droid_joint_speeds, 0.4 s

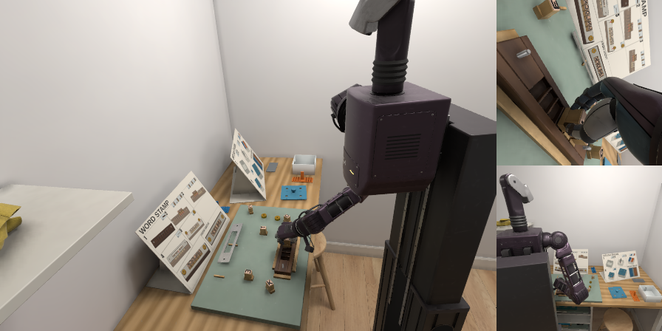R joints -26 18 -24 107 -45 -67 51, 267 -225 69, -6 -44 -89, 97 -25 6, 19, tips 12 22 104, 19 53 105, 5 54 104, -9 36 47, -18 35 43. Torso joints 888. Base. Camera 324 617 835, 6 -89 -45, -99 -1 -11

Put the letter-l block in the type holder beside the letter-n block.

[0.02, -0.03, 0.01, -0.11, -0.03, 0.06, 0.05, 0.95, 0.000, 0.000, 0.000, 0.000, 0.000, 0.000, 0.000, 0.000, 0.000, 0.000, 0.000, 0.000, 0.000, 0.000, 0.000, 0.000, 0.000, 0.000, 0.000]
